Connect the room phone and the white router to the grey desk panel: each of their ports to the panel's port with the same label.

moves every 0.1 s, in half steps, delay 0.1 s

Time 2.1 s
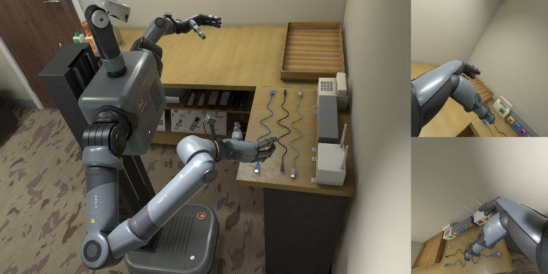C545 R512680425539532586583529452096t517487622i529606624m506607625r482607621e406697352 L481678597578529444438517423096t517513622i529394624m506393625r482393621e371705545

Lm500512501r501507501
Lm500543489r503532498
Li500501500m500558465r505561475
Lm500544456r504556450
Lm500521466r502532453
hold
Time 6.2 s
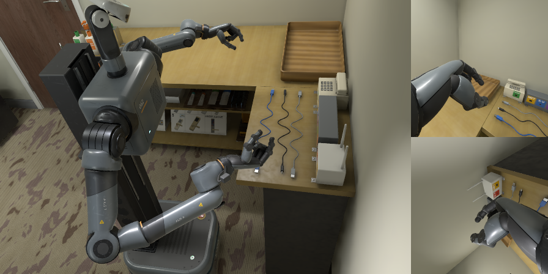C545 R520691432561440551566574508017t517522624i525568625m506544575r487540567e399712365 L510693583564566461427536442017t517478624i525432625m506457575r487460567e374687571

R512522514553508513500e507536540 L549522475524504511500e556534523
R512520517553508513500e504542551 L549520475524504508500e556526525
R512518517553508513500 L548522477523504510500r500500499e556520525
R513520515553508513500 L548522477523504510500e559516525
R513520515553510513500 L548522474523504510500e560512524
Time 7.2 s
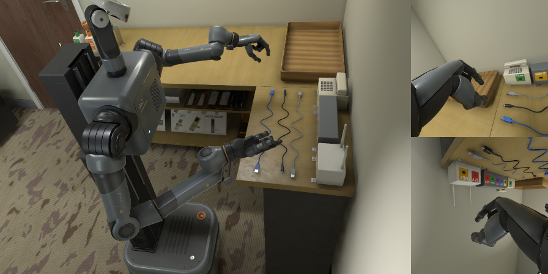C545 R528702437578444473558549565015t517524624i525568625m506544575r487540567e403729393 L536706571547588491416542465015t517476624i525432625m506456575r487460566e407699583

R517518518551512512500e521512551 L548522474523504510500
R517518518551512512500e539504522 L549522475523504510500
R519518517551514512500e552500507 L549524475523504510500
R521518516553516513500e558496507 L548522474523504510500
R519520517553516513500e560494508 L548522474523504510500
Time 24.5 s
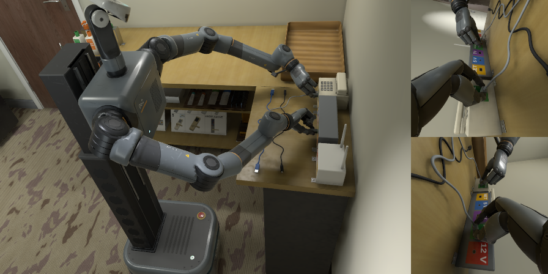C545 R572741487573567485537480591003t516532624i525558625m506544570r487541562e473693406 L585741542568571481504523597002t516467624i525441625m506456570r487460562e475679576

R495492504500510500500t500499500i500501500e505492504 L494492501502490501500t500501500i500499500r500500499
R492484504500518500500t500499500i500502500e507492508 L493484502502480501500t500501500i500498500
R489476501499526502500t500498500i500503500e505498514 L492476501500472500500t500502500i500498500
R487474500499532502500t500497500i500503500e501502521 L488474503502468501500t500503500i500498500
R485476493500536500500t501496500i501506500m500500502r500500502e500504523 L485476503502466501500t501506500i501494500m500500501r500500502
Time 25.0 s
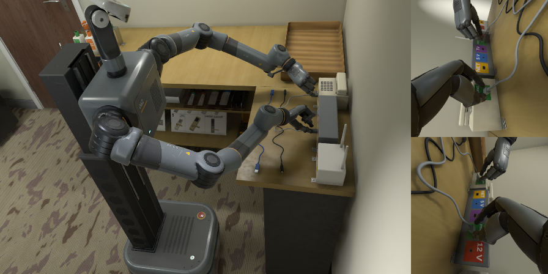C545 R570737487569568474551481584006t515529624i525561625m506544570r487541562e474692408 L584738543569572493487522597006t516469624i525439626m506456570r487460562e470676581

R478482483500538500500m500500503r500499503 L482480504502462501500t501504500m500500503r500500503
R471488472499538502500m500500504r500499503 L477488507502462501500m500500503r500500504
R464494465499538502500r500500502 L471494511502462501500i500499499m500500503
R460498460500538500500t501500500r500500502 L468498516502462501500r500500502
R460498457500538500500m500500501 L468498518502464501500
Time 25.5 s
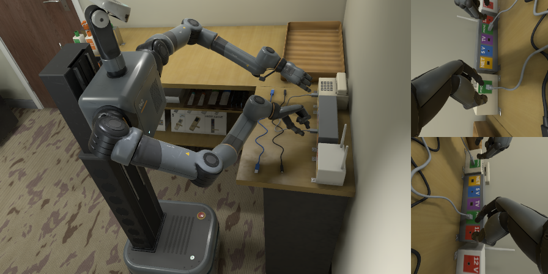C545 R562734480555568452577482562012t516526624i525566625m506544574r487540566e472695411 L577734546566573518455520587012t517474624i525434625m506456574r487460566e459673588

R460500457499538502500 L468500518502464501500
R460502457499536502500 L468502518502462501500
R460500457499536502500e490512503 L467502517500462503500
R461500455499538502500e492510504 L468500518503462502500
R462500458499538502500 L470500520503462502500
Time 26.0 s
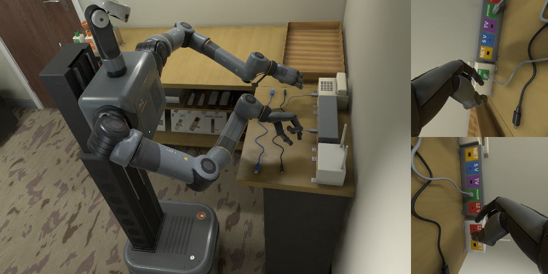C545 R551734468535569436593482532012t517526624i525566625m506544575r487540567e469700411 L568734552554574540427518566013t517474624i525434625m506456574r487460567e450677591

R465504460499536502500 L472504516502462501500
R470510464499536502500 L476508515502462501500e505516494
R476516469499538502500 L480516513502462504500
R481522475499538502500 L485522509502462504500
R487528480499538502500 L490528507503462502500
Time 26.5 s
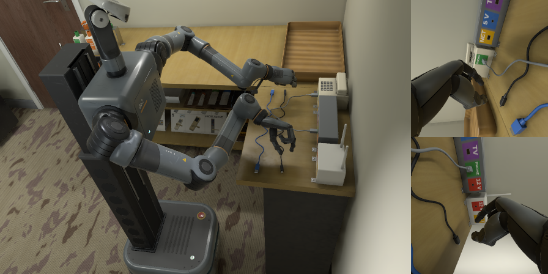C545 R541736458510569428599484498012t517526624i525566625m506544575r487540567e466704415 L560737557535574557408515536013t517474624i525434625m506456574r487460567e449681590

R492528484500536500500e505490536 L492528507502464501500
R493526487502532501500e511484529 L494526505502468501500
R493520490499524502500e510484523 L495520504502474501500
R493514492499518502500e507488518 L496514502502480501500
R496508495500512500500e505490509 L497510500502488501500
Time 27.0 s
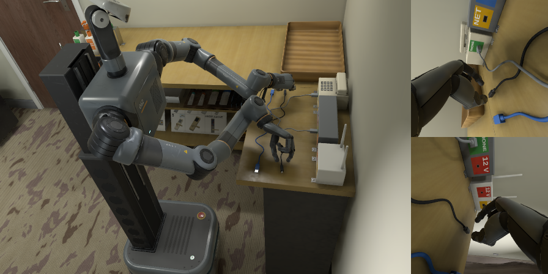C545 R538743454489568428594484471012t517526624i525566625m506544575r487540567e467702424 L558743559516574565401514508013t517474624i525434625m506456574r487460567e454693583

Re502496504
hold
L500498500500500500500
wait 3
R501500498
hold
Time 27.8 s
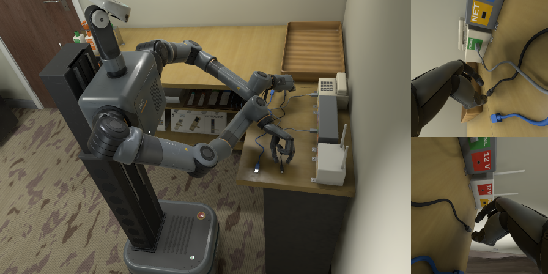C545 R538744454486569428593484467012t517526624i525566625m506544575r487540567e468701425 L558744559513574566401513505013t517474624i525434625m506456574r487460567e455694581

hold
R498502496500496500500 L499502502
R496508495500492500500e501500478 L498508506
R496514492500490500500e504498472 L498512509498498499500
R497516490500490500500e504500472 L501516508
R498518493500494500500e498504483 L501516506
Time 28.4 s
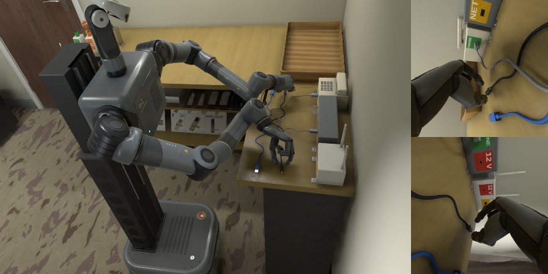C545 R538745453490568428595484472012t517526624i525566625m506544575r487540567e468701421 L557746560513574566401513505013t517474624i525434625m506456574r487460567e455695581

R497516498e496504495 L500516503
R498512499500498500500 L499512502
R500508500 L500508500
R500504500
hold
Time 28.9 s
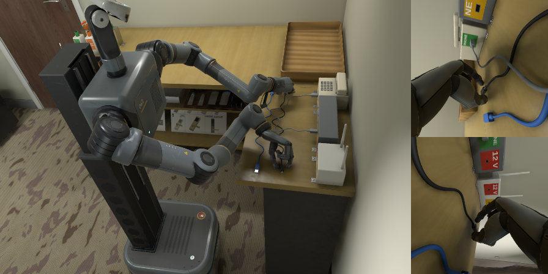C545 R537749452493568427596484475012t517526624i525566625m506544575r487540567e468702419 L558749561513574566401514504013t517474624i525434625m506456574r487460567e455696581

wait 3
Lt500499500
L500500497
Rt501500499
R500502497
R501502498 L500500500
Rt501502500i500498500 Lt500497500i500501500
Rt501503500i500496500 Lt500495500i499504500
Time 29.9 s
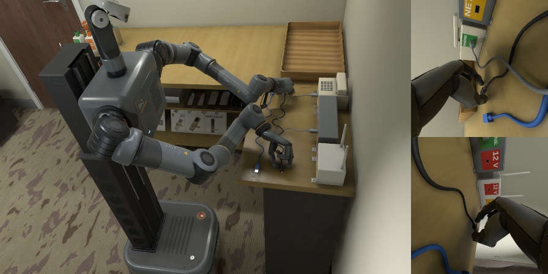C545 R537749452492568427596484475012t516526623i525566625m506544575r487540567e468702419 L558749560513574566401514504012t516473624i525434625m506456574r487460567e455696580

R500500500t501503501 Lt500495500
Rt500503501i499495500 Lt500495500i499504500
Rt500503501i500495500 L500500500t500495500i499504500
Rt500505500i499495500 Lt500496500i499504500
Rt500506500i499494500 Lt500495500i499504500
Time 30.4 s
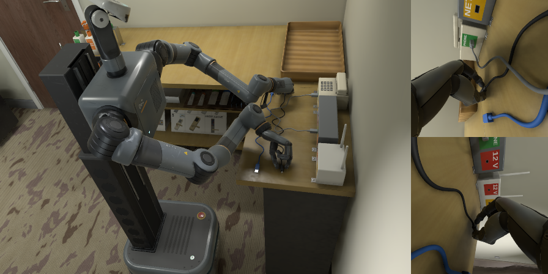C545 R537749452493568427596484475006t517531624i525562625m506544575r487540567e468702419 L558749560513574566401514504001t517466624i525439625m506456574r487460567e455696580

Rt500506499i499493499 Lt500495500i499505500
Rt500505500i499492499 Lt501496499i500504499
Rt500503499i499494498 Lt501492497i499508497m500500498r500500497
Rt501508497i499489496m500500498r500500498 Lt502490496i499511495m500500497
Rt502513495i499485493m500500497r500500497 Lt501495498i499506498r500500497
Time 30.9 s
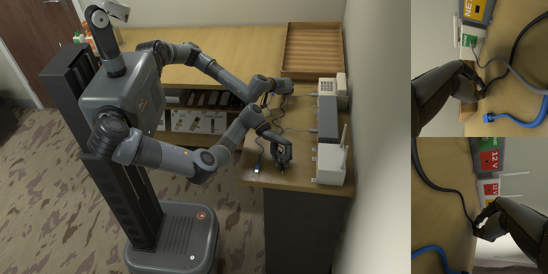C545 R537749452493568427596484475000t516535624i524558626m506544575r487540567e468702419 L558749560513574566401514504000t516463624i525441625m506456573r487460565e455696580

Rt503515495i499484493 Lm500500497r500500497
R498500499502498501500m500500497r500500497 L500498500500504500500t502495498m500500497r500500497
R498494499500494500500m500500497r500500497 L500492500500508500500m500500497r500500497
R497486500500486500500t504512496i499487495m500500497r500500497 L499484502500516500500
R497480500500480500500t503508498i499491497m500500497r500500497 L497476500500524500500t502495499m500500497r500499498
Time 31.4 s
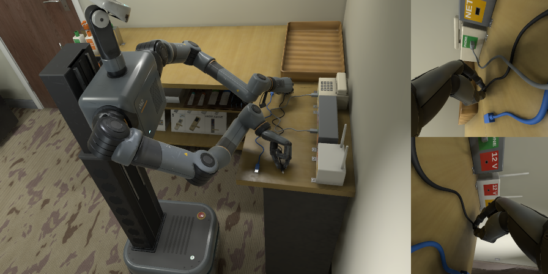C545 R537748452495568427596484478000t515536623i524557625m506544570r487540562e468702418 L558748560516574565401514508000t516463623i525441625m506456569r487460560e454695581

R497474500500476500500t503506499i499493498m500500497r500500497 L495470496501530498500
R498470499500472500500m500500497r500501498 L496468492501534498500
R502468501498468499500m500500497 L498470483500536500500
R504472501498468499500r500501499 L501472473500536500500
R506476502500468500500 L502476464501536498500
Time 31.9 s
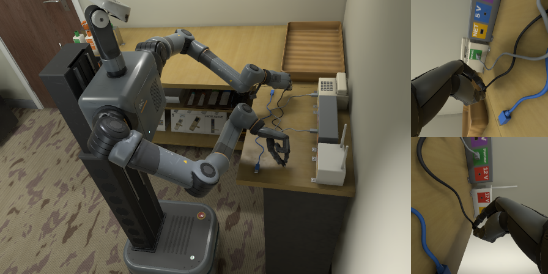C545 R538741452514568428599484504000t516535624i524557625m506544565r487541559e469700406 L558741558535574558408514537000t516464623i525441625m506456566r487459559e448684589

R509478502500468500500e504476455 L502476458501536498500e499464512
R510480503500468500500 L501478453500534500500
R512482504500468500500 L502480451500534500500t502494498i499506497m500499499r500499499
R515486507500468500500 L503484447500536500500i499505498
R518488506498468499500 L504488440500536500500
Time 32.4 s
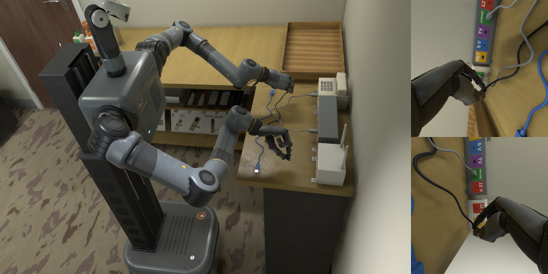C545 R542736453535568435593484533000t516535624i524557625m506544565r487541558e469695394 L559735545552573544425514565000t516464623i525441624m506455566r487458558e448676592

R521492506498468499500 L506494429500536500500t502495499
R524498505500468500500t503507498r500501500 L508498423500536500500
R526500505500468500500 L509498419500536500500
R525500507500468500500t503509497i499491496m500501500e500474470 L508500418498534499500t502493498i499507497
R524500505500468500500t502510497i499489496m500501499r500501499 L508500418498534499500t502492498i499508497m500500499r500500499
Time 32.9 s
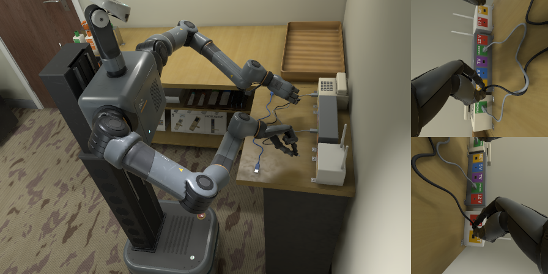C545 R548734456553567448579484560000t517535624i524557625m506544565r487542558e468690385 L561733524564572525451514586000t516463623i525441625m506455565r487458558e454676590

R524502505500468500500t502509498i499491497 L508500423500536500500t502493498i499507498
R523506503500468500500t502510497i499490496 L510498435500536500500t502492497i499508497m500500498
R521512499500468500500t503508498i499491497r500500499 L509500449500536500500t503490497i499509497m500500499
R522516494500468500500t503510497i499489496 L511500466500536500500t503489496i499511496
R520520493500468500500t503511496i499488495 L512500481500536500500t503488496i499512496
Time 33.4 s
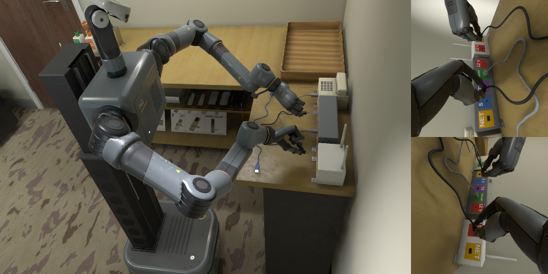C545 R555736457566567466557485581000t516536624i524557625m506545564r486543557e468685379 L564734506569572502483514598000t516463623i525442624m506455564r486458557e464674585

R515522494500472500500t503513496i499486495 L510500490498532499500t503487496i499512495r500499499
R512518494502476501500t503514495i499485494 L508500496500526500500t503489497i499511496
R508510496502484501500t503513496i499487495 L504502498500518500500t504491497i499510496
R505506496500490500500t503508498i499491497m500500499 L504500498500510500500t504495498i500505498
Rt503507498i499493497m500499500 Lt503495499r500501501
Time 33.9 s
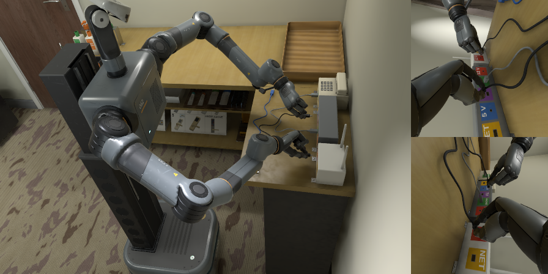C545 R559740456572567480539485591000t516536623i524557625m506545564r486543556e465684375 L566734503568571485507514599000t516463623i525442624m506455564r486457556e472665582

Rt503507498m500500501r500500501 L500498500500502500500m500500501
hold
R500500500
hold
R501500498
R504498498
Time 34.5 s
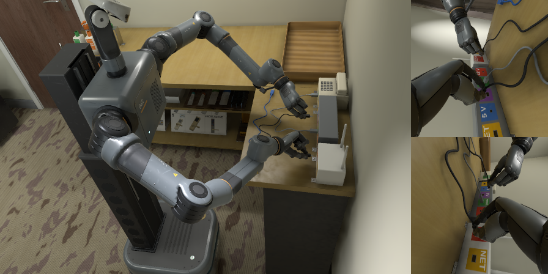C545 R559741456572567481538485591000t517536623i524558625m506545565r486543557e465684375 L566734503568571484508514599000t517464624i525441624m506455564r487458557e473664581

R507498498501502498500 L498500499
R508500499501504498500
R508502496e505498506
R507500498498502499500
R504498498498502499500
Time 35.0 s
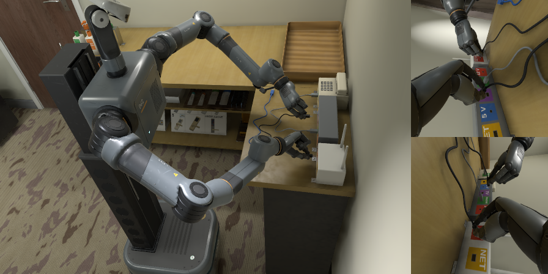C545 R561741455572567480540484590000t517536623i524558625m506545565r486543557e466685376 L566734503568571484508514599000t517464624i525441624m506455564r487458557e473664581

hold
hold
hold
R502500501
R503500500
R504498498
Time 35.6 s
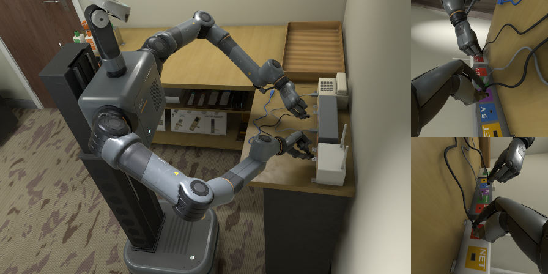C545 R562741455572566479540484590000t517536623i524558625m506545565r486543557e466684376 L566734503568571484508514599000t517464624i525441624m506455564r487458557e473664581

R507498498
R507500498
R507500498
R508500496t501508498i499491498
R508502496t501509497i499490497
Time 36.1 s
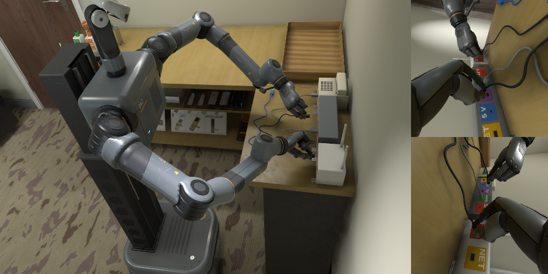C545 R563741455572566479540484590000t517535624i524558625m506545565r486543557e466684377 L566734503568571484508514599000t517464624i525441624m506455564r487458557e473664581

R508502496t501511497i499489496m500500499
R506502495t502512496i499487495 L501500498
Rt502514496i499486495r500500499
Rt503515495i499485494
Li500504499r500500501
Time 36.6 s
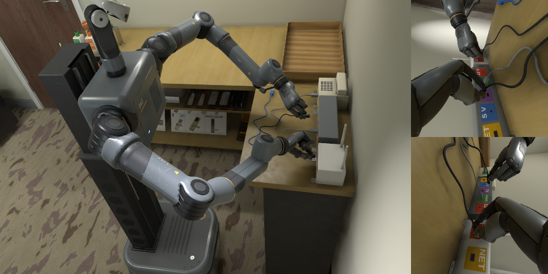C545 R563741455572566479540484590000t517536623i524557625m506545564r486543557e467684377 L566734503568571484508514599000t517464624i525441624m506455564r487458557e473664581

R505500494500502500500
Rt503522491i498479490
R506502495t503523490i498477489
Rt504523490
R509502495
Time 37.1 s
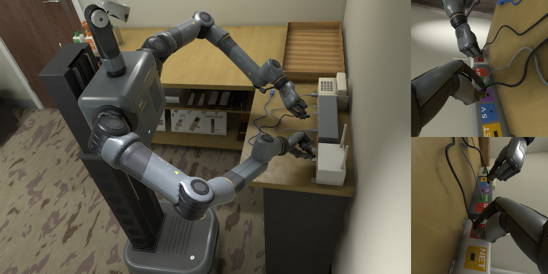C545 R563741455572566479541484590000t514537623i524556625m506545564r486543556e467684377 L566734503568571484508514599000t517463623i525441625m506455564r487458558e473664581

R511502496t507522492
R515502494 L502502501
R519502492
R522502491
R525504491
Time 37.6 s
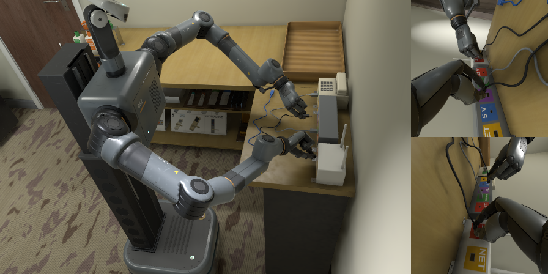C545 R564741455572566479541484590000t515537623i524556625m506545564r486543556e467684378 L566734503568571484508514599000t517463623i525441625m506455564r487458558e473664581

R523504490
R523502490t504522491i498477488
R524502488
hold
R521502489
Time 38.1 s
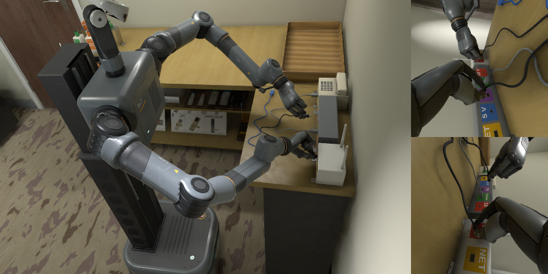C545 R565741455572567480540484590000t514535623i524555624m506545564r486543556e467685379 L566734503568571484508514599000t517463623i525441625m506455564r487458558e473664581

R514500488
R506500489 L505502496
R505500491
hold
R505498491
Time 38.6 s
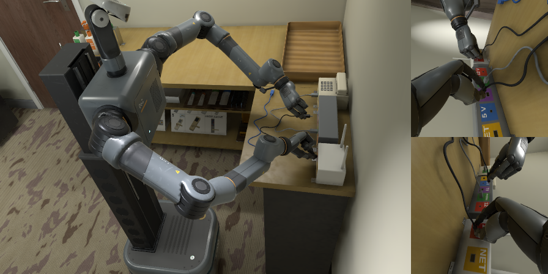C545 R565741455572567479541484590000t514536623i524555624m506545564r486543556e467685378 L567734503568571484508514599000t517463623i525441625m506455564r487458558e473664581

hold
hold
hold
R505500494t506519493i498481491
R501500496t506514496i499485494
R498500499t505511497i499489496
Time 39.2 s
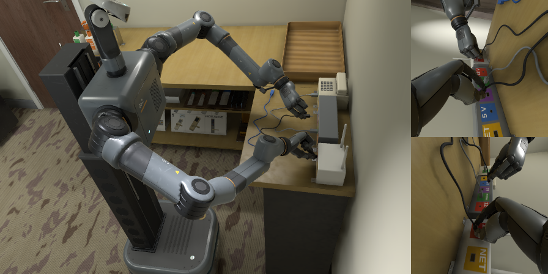C545 R565741455572566479541484590000t513536623i524555624m506545564r486543556e467685378 L566734503568571484508514599000t517463623i525441625m506455564r487458558e473664581

R497500500t505508498i499491497
Rt504507498i499492497
R499500502t504503499i499495498m500500501r500500501 L499500502
Rm500499502r500499502
Rt504504500m500499503r500499503
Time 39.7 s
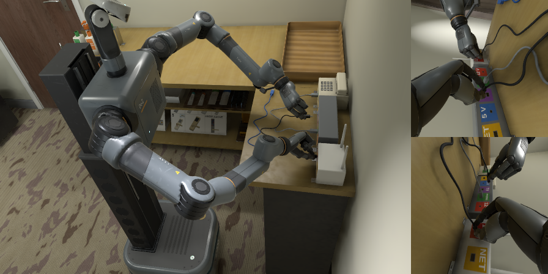C545 R565741455572566479541484590000t514535623i524556625m506545564r486543557e467685378 L567734503568571484508514599000t517463623i525441625m506455564r487458558e473664581

Rt503503500i500496499
R497496500t501501500i500499500m500501499r500500499 L498500496
R494492501500502500500t499500499i500501500m500501498r500501498 L498500493
R492484501500506500500t499499499 L496500489
R488478499500508500500t499498500i500501500 L495498486
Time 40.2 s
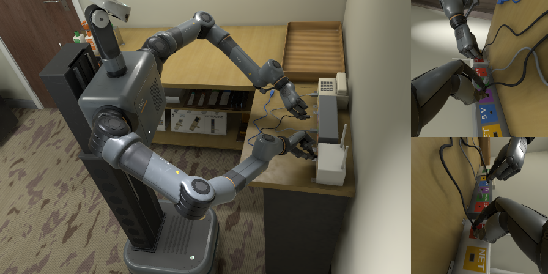C545 R564740455572566478542484589001t514534623i524558625m506545565r486543557e467685378 L566734502568571484508514599000t517463623i525441625m506455564r487458558e473664581

R486476492500510500500t500497500i500502500 L495500481
R482476484500512500500t501493500i501508500m500499504r500499504e498482483 L494500472t501495498i500506498
R480482470500512500500t502492500i501510500m500499507r500499505e489482474 L491500463
R477490455500510500500m500499507r500499505e480488467 L490500454
R473496444500510500500m500500506r500499505e470494460 L487502447
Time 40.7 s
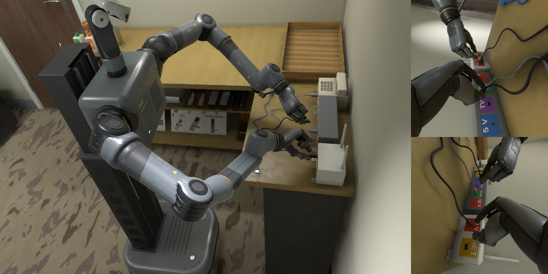C545 R560734450569566471550484585012t515526623i525566625m506544570r487542561e466680374 L565734495568571484508514599000t516464623i525441624m506455564r487458558e474666580

R470498437500512500500r500499504e466492456 L486502439
R472500438500512500500t501500501r500499503 L486502439
R476500446500512500500m500500501r500499502 L489504446
R483500459500512500500t501500500m500500501 L494512458
R488500473500512500500 L502518471
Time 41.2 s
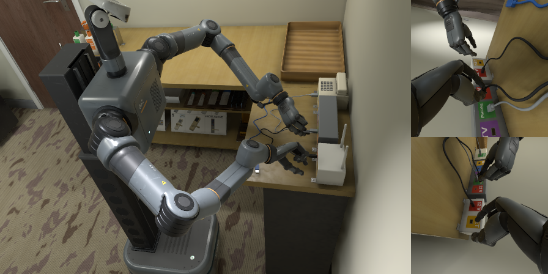C545 R552734434566566464559484579015t517524624i525568625m506544574r487540566e457679363 L561735479568572484508514599000t516464623i525441624m506455564r487458558e479671575

R492500484500510500500 L507522485
R497502490498508499500 L509522495
R499500494498506499500 L507516498
R498500496500504500500 L506510499500498500500
hold
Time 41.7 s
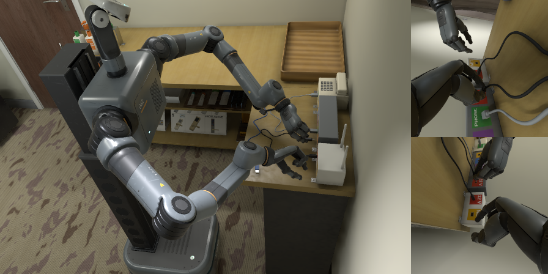C545 R551734431563566459565484574015t517524623i525568625m506544575r487540567e455680362 L563740476568571484508514599000t516464623i525441624m506455564r487458558e481676572

hold
hold
L500500500
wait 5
L502500501500496503500
L504500501502492504500
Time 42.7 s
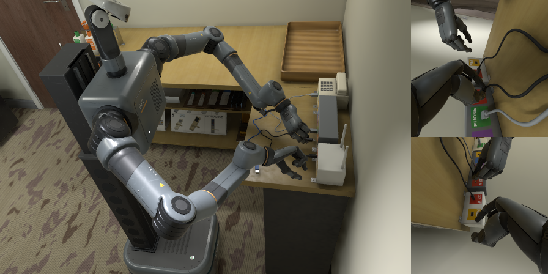C545 R551734430563566459565484574015t517524623i525568625m506544575r487540567e455680362 L563741476568572485507514599000t516464623i525441624m506455564r487458558e481677571

L507498500502492504500
L507498500501492506500
hold
hold
hold
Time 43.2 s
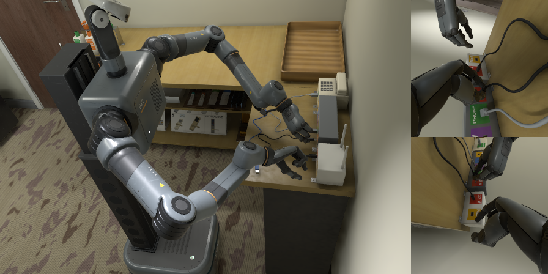C545 R551734430563566459565484574015t517524623i525568625m506544575r487540567e455680362 L565741477566574490500513599000t516464623i525441624m506455564r487458558e482676570

hold
hold
L501500498500498500500
L503500500
L504500498
L506500499
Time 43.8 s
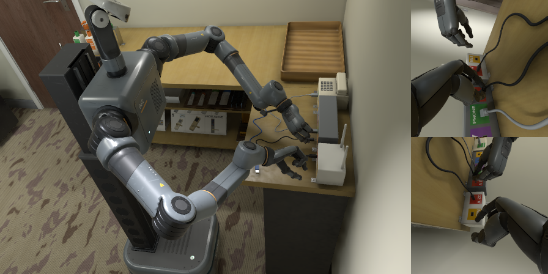C545 R551734430563566459565484574015t517524623i525568625m506544575r487540567e455680362 L565741477566574490500513599000t516464623i525441624m506455564r487458558e482676570

L507500498
L507500498
L507500498t502494498
L508500499t502492498i500507498r500500499
L507502498t501491497i499508497
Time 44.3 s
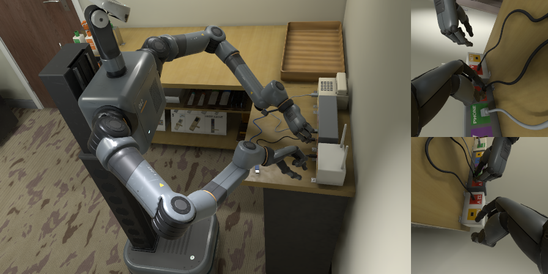C545 R550734431563566459565484574015t517524623i525568625m506544575r487540567e455680362 L566741476566574490500513599000t517464623i525441624m506455564r487458558e483676569

L507502498t501490497i499510497m500500499
Lt501488496i499511496
Lt502487496i499512495
Lr500499499
L502500501
